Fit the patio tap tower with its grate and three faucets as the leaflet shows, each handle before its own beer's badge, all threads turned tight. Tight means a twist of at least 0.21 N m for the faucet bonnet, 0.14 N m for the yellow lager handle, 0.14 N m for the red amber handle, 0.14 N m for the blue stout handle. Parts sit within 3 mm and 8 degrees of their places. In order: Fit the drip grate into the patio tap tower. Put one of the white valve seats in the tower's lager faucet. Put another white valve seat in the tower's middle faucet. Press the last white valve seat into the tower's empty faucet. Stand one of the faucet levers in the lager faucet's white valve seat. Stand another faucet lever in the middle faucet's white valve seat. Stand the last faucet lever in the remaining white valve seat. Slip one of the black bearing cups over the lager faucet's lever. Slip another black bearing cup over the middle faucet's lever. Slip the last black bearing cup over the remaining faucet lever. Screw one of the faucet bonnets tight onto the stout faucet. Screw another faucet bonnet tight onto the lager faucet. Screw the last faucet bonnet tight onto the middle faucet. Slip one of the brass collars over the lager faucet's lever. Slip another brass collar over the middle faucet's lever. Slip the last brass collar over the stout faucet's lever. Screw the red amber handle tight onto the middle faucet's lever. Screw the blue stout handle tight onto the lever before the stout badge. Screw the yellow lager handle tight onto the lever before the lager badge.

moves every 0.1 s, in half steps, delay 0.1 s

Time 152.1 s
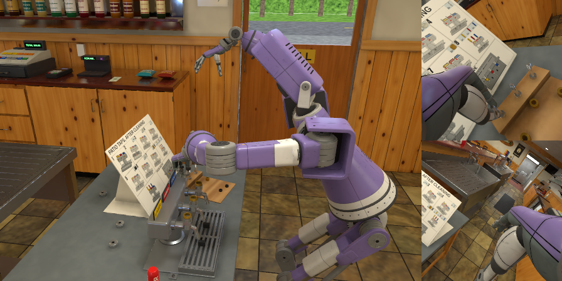C523 R495593671488599494401488501096t515488623i521606624m504606625r487607622e591580662 L470681572500600500571500430000t515464624i517445626m506456571r490459564e507617484

hold
L500500500500500500500
L500498500
L500494500
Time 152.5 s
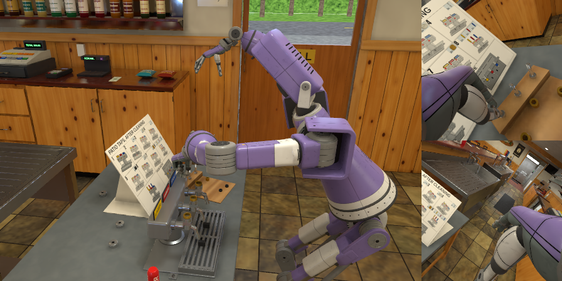C523 R495593671488599494401488501096t515488623i521606624m504606625r487607622e591580662 L470681572500600500571500429000t515463624i517445626m506456569r490459561e507617484

L500488500
L500480500
L500474500
L500470500e500476500
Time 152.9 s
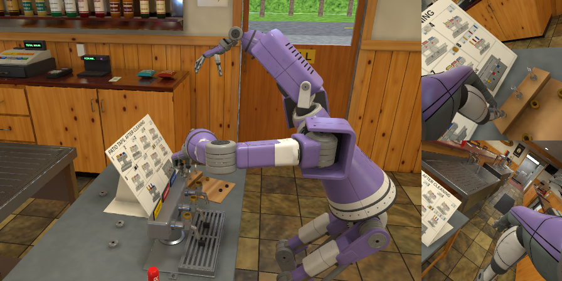C523 R495593671488599494401488501096t515488623i521606624m504606625r487607622e591580662 L470679572500600500571500429000t515463624i517445626m506456569r490459561e507616483

L500472500
L500476500
L500486500
L500492500
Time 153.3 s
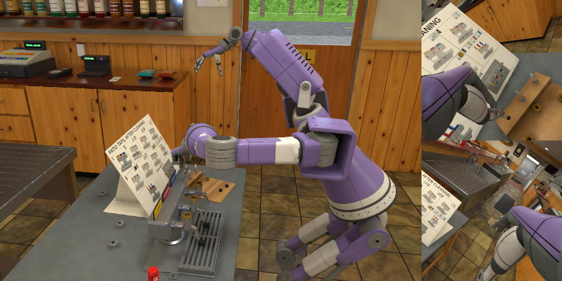C523 R495593671488599494401488501096t515488623i521606624m504606625r487607622e591580662 L470673572500600500571500429000t515463624i517445626m506456569r490459561e507612483

hold
hold
hold
L501472498
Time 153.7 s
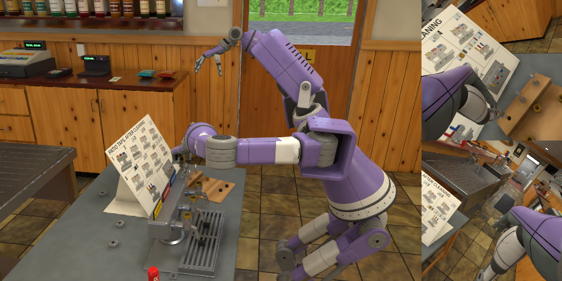C523 R495593671488599494401488501096t515488623i521606624m504606625r487607622e591580662 L470673572500600500571500429000t515463624i517445626m506456569r490459561e507612483

L501440494
L500404484500498500500
Re500500500 L503386470500496500500e515438469
L506382448500494500500e522438451
